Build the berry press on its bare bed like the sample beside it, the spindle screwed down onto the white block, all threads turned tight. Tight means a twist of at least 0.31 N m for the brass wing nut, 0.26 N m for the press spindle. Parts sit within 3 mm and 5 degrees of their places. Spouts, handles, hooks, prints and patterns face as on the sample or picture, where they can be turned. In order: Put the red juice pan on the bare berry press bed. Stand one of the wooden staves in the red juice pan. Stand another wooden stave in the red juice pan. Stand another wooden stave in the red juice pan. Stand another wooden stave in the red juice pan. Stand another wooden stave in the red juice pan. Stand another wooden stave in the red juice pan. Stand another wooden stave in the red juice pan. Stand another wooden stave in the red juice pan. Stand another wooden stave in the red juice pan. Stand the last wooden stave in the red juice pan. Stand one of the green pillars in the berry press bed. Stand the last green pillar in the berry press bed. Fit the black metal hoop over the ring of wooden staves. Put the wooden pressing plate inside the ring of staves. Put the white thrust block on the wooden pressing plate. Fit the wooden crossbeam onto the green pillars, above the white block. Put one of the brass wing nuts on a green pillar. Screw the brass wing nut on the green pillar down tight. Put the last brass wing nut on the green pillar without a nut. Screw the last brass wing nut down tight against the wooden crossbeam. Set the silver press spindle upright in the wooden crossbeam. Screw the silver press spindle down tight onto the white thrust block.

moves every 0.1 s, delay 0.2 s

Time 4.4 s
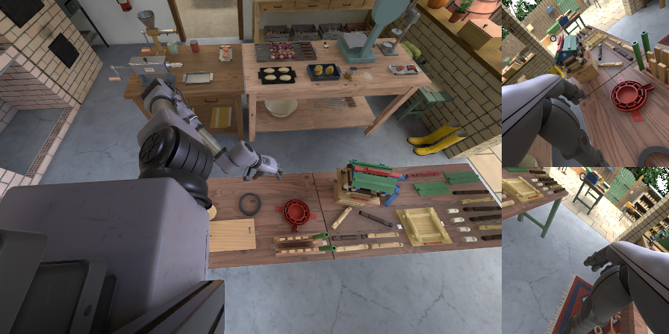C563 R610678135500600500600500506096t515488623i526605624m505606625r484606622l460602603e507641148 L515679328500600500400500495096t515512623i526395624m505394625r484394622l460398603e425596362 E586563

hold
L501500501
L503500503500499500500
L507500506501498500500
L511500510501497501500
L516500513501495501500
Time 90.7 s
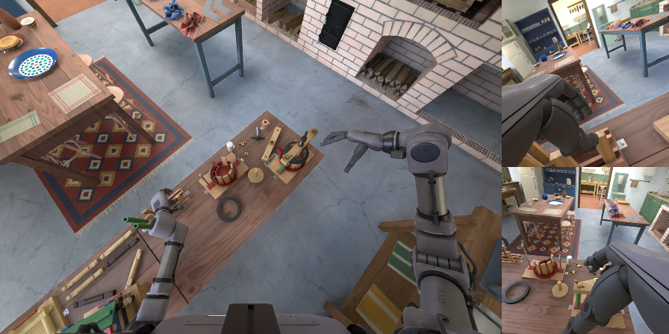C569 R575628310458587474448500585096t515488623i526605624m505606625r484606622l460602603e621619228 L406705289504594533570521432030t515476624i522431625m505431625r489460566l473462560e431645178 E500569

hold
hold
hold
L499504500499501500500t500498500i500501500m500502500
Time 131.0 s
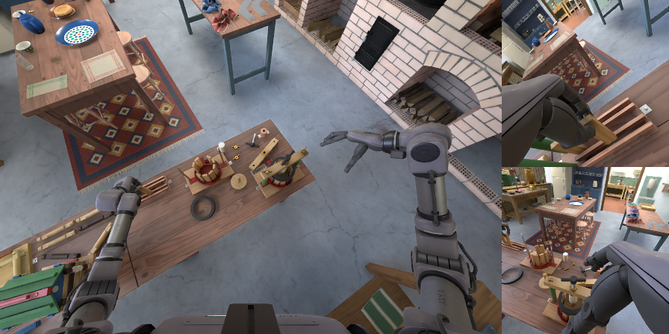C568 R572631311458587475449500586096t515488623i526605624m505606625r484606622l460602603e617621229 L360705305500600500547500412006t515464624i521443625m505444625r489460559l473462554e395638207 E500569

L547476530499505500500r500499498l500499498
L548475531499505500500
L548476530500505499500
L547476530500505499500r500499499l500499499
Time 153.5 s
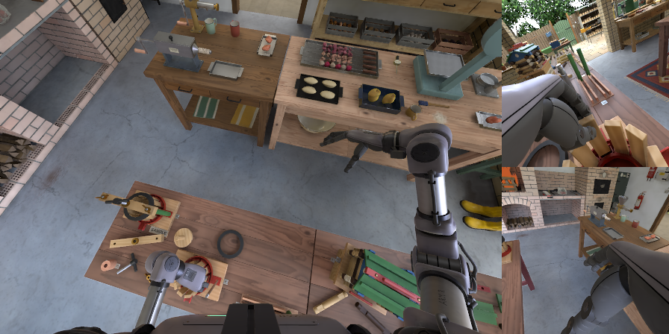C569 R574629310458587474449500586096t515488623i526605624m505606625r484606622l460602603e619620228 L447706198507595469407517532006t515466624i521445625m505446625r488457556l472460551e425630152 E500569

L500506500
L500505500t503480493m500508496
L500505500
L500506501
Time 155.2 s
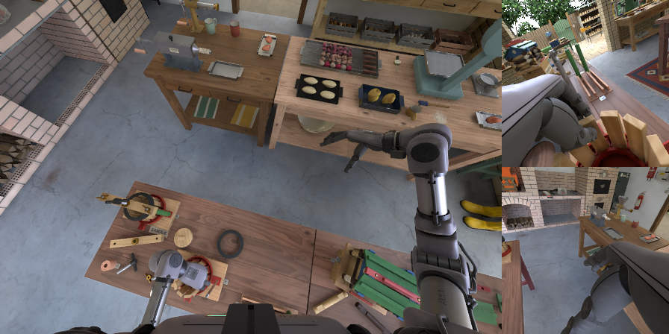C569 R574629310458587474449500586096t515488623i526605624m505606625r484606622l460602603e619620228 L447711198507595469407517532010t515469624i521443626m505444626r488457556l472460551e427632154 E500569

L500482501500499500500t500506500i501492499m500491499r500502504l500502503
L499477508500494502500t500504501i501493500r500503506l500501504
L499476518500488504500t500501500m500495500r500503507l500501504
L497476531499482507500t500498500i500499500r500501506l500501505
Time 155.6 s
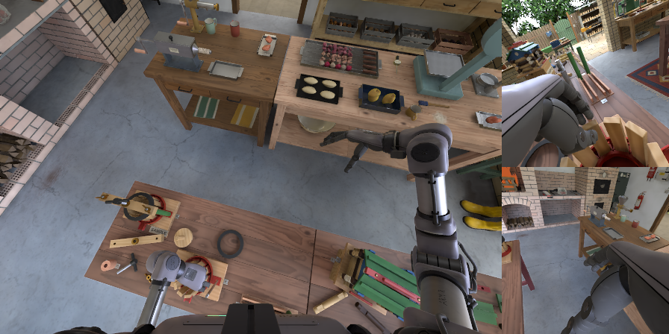C569 R574629310458587474449500586096t515488623i526605624m505606625r484606622l460602603e619620228 L447705199506595470405515528022t515473624i522437625m505437625r488459559l473461553e423630152 E500569

L494477541498477509500
L491478550498473510500t500498500r500499503l500501504
L488480553498472509500
L485482557498470509500r500500501
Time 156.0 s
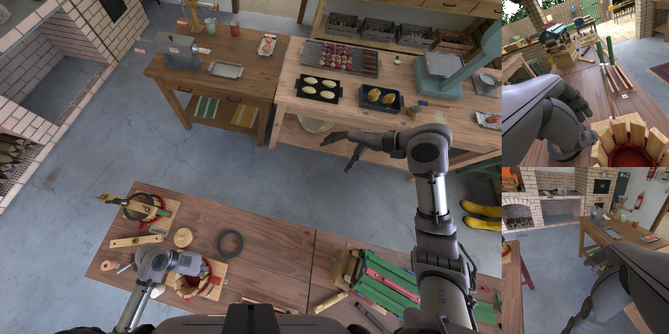C569 R573629310458587474449500586096t515488623i526605624m505606625r484606622l460602603e619620228 L445694216504595469400503496021t515472624i522436625m505435625r489460565l473462558e408627157 E500569

L481485556497471509500
L478486555498472509500
L474487555499472509500
L470488554499472509500
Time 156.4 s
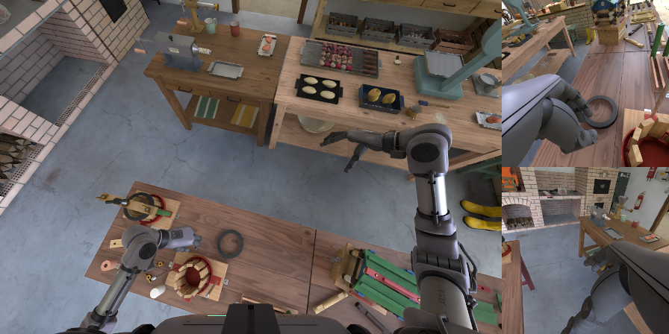C569 R574629310458587474449500586096t515488623i526605624m505606625r484606622l460602603e619620228 L437687240505594467412489455021t515471624i522436625m505435625r489460566l473462559e394625170 E500569

L467489552499472509500
L463489551499471509500
L461490547500472508500
L458489545500471508500
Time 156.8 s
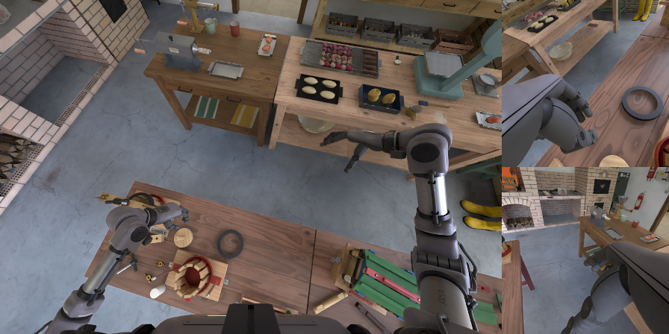C569 R574629310458587475449500586096t515488623i526605624m505606625r484606622l460602603e619620228 L423682263507594467440478423021t515471624i522436625m505435625r489460566l473462559e384622183 E500569

L455488543500470508500
L454489539501471508500
L452489535501470508500
L450489530501469508500
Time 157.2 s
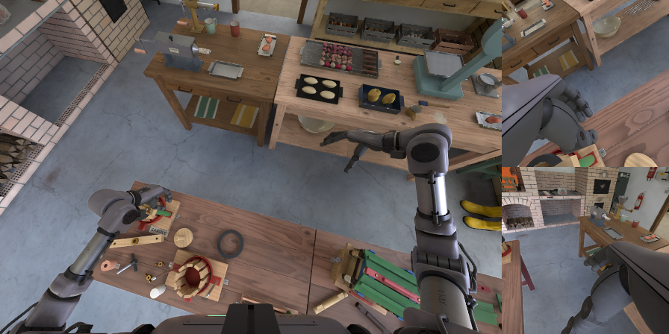C569 R574629310458587475449500586096t515488623i526605624m505606625r484606622l460602603e619620228 L405676281510595471480473406021t515471624i522436625m505435625r489460566l473462559e378618192 E500569

L449490526501470507500
L450491520502471506500
L450491516502470507500
L450493511501470507500
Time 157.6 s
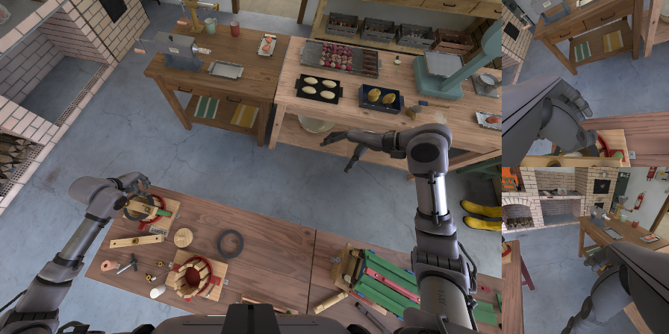C569 R574629310458587475449500586096t515488623i526605624m505606625r484606622l460602603e619620228 L384672293514597478526475407021t515471624i522436625m505435625r489460566l473462559e374615199 E500569

L451494507502469506500
L450495502502469506500
L451497498502470506500
L453499494502470507500
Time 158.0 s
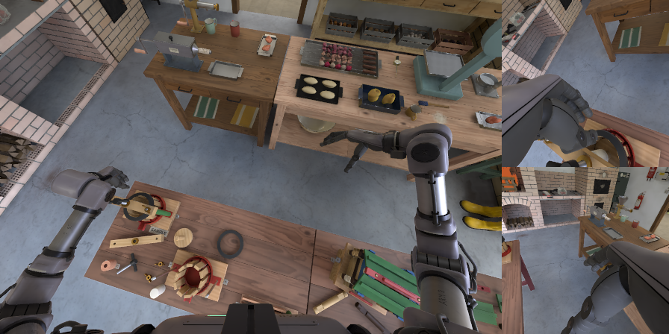C569 R573629310458587474449500586096t515488623i526605624m505606625r484606622l460602603e619620228 L363668297514598487566481427021t515471624i522436625m505435625r489460566l473462559e373612202 E500569

L454500489502469507500
L456503484502469507500
L459504480502471507500
L465506478501473507500
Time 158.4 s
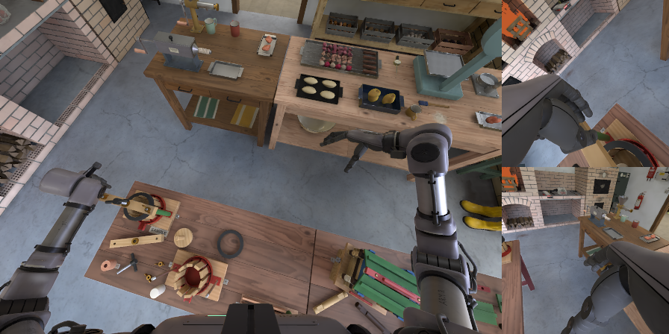C569 R573629310458587475449500586096t515488623i526605624m505606625r484606622l460602603e619620228 L344668294509600496593490463021t515471624i522436625m505435625r489460566l473462559e372612204 E500569

L471507478501477506500
L481507483501484504500
L487506487500490503500
L494504494499495502500
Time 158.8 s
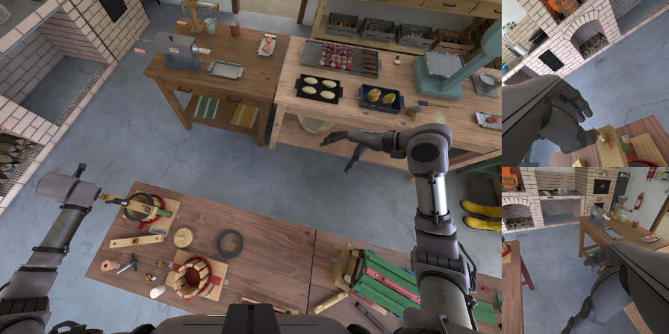C569 R574629310458587474449500586096t515488623i526605624m505606625r484606622l460602603e619620228 L331670285502600501600498496021t515471624i522436625m505435625r489460566l473462559e372612203 E500569

L499502498
L500501500500500500500
L500500500
hold
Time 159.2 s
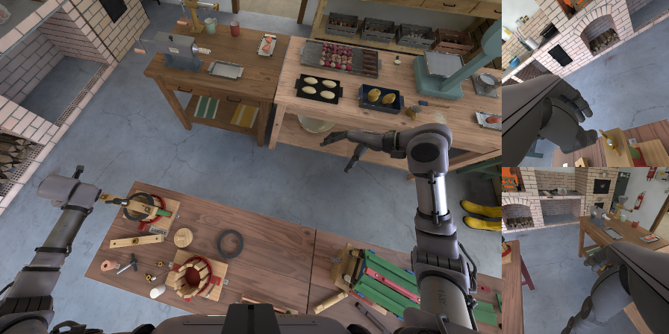C569 R574629310458587474449500586096t515488623i526605624m505606625r484606622l460602603e619620228 L329672284500600500600500500021t515471624i522436625m505435625r489460566l473462559e373613203 E500569

B502500504
B505499511
B508498519
B511497527
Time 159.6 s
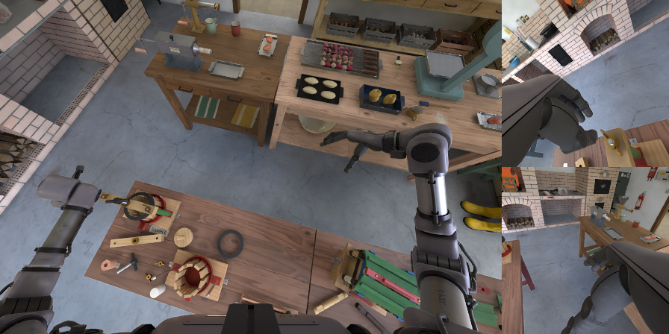C569 R572629312458587474448500585096t515488623i526605624m505606625r484606622l460602603e619620230 L329672283500600500600500501021t515471624i522436625m505435625r489460566l473462559e373613203 E500569

B514496536
B517496543
B520496549
B523496554
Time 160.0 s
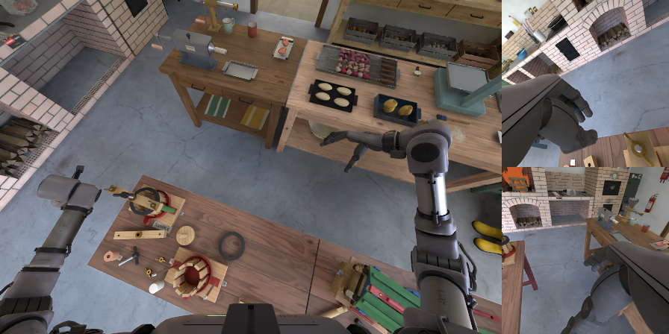C569 R571631310459587473447500585096t515488623i526605624m505606625r484606622l460602603e618622230 L328673279500600500600500502021t515471624i522436625m505435625r489460566l473462559e373615199 E500569

B526495562
B527494567
B528494570
B531494575
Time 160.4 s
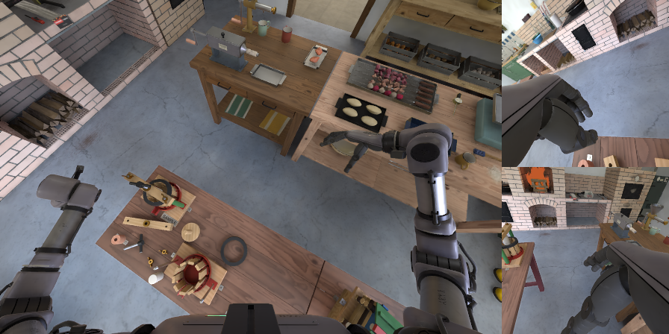C569 R568632315459587472444500583096t515488623i526605624m505606625r484606622l460602603e617623236 L325674277500600501600500505021t515471624i522436625m505435625r489460566l473462559e373615198 E500569

B532494577
B534494582
B534494582
B534494582
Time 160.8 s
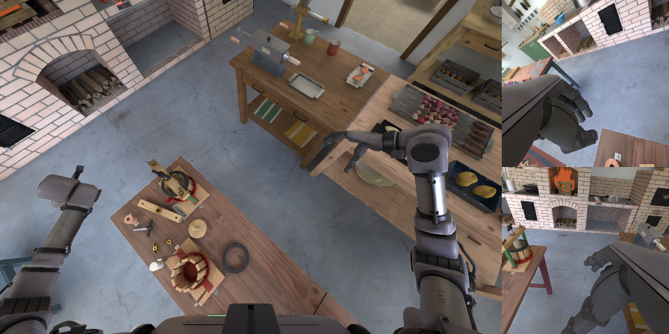C569 R564635320460587471443501582096t515488623i526605624m505606625r484606622l460602603e615625241 L322677277501600501600499507021t515471624i522436625m505435625r489460566l473462559e371618199 E500569

B534494582
B533494580
B532494579
B532494579
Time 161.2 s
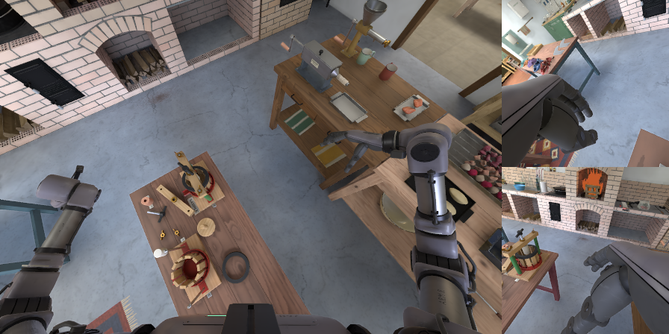C569 R567632320460587472444501583096t515488623i526605624m505606625r484606622l460602603e617623241 L325674280501600501600499506021t515471624i522436625m505435625r489460566l473462559e373615201 E500569

B531494575
B529494569
B527495566
B524495560
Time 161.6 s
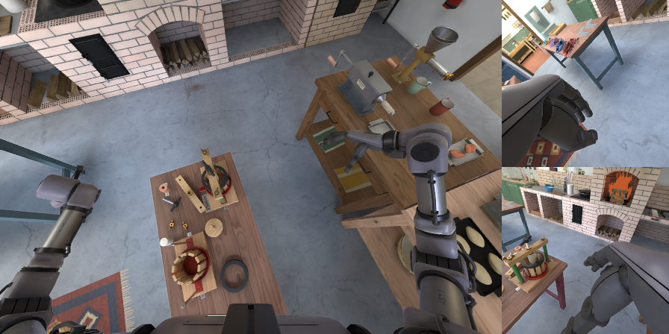C568 R567630319460587472444501583096t515488623i526605624m505606625r484606622l460602603e617620240 L325672280501600500600499506021t515471624i522436625m505435625r489460566l473462559e373613201 E500569

B522495554
B519496548
B517496541
B514497534
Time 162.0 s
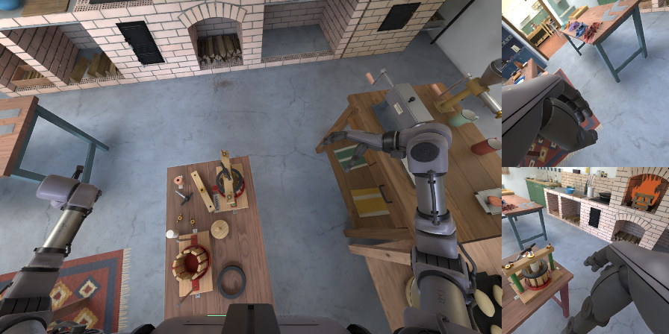C569 R567630315459587473446501584096t515488623i526605624m505606625r484606622l460602603e614620234 L324672282501600501600499503021t515471624i522436625m505435625r489460566l473462559e369613202 E500569

B511498526
B507498518
B504499511
B501499505
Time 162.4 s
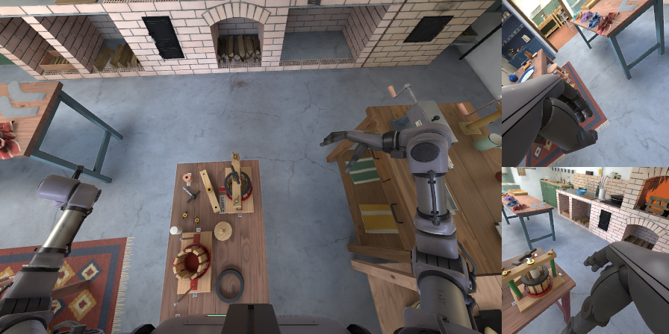C569 R570630314458587474447500585096t515488623i526605624m505606625r484606622l460602603e616621232 L326672284500600500600500501021t515471624i522436625m505435625r489460566l473462559e371614204 E500569

B500498505
B500495512
B500491521
B500488530
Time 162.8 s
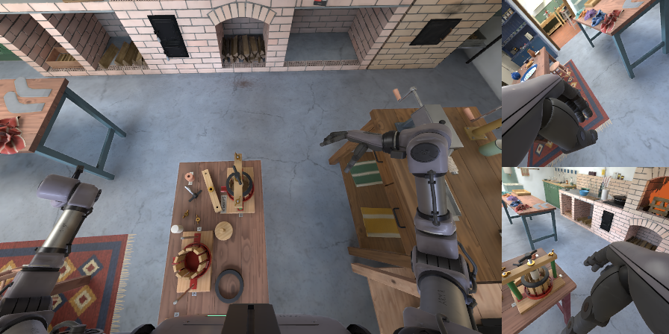C569 R573630310458587474449500586096t515488623i526605624m505606625r484606622l460602603e618621228 L329672284500600500600500500021t515471624i522436625m505435625r489460566l473462559e373614203 E500569

B501485537
B501482543
B501479550
B501477556
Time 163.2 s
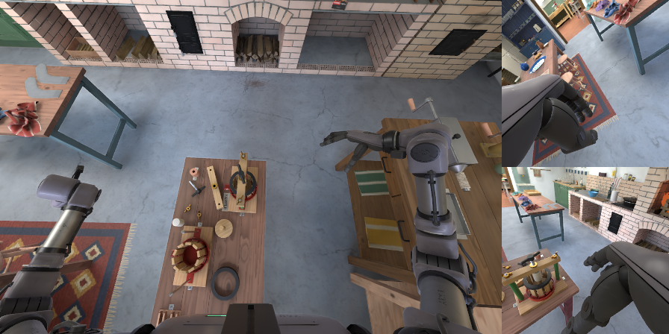C569 R572630312459587473447500585096t515488623i526605624m505606625r484606622l460602603e619621231 L328672280500600500600500502021t515471624i522436625m505435625r489460566l473462559e374614200 E500569

B502475561
B502473567
B502471572
B502470575
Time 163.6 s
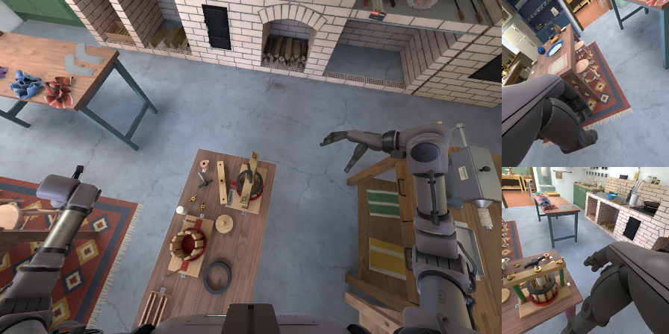C569 R568631315459587472444501583096t515488623i526605624m505606625r484606622l460602603e617621235 L325673277500600500600500505021t515471624i522436625m505435625r489460566l473462559e372614198 E500569

B502469577
L500500500 B503467582
B503466582
B503466584
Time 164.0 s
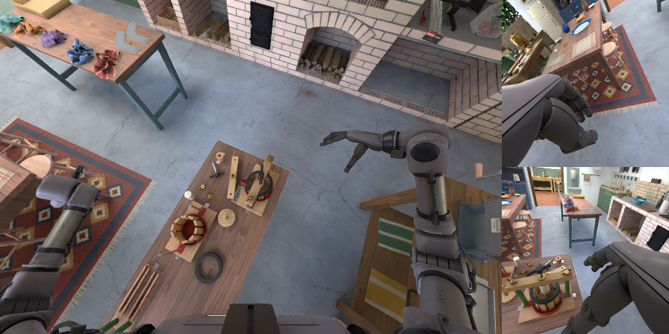C569 R567631315460587472444501583096t515488623i526605624m505606625r484606622l460602603e617621236 L325673276501600500600499506021t515471624i522436625m505435625r489460566l473462559e373614197 E500569

B502467582
B502466583
B503466583
B503468580
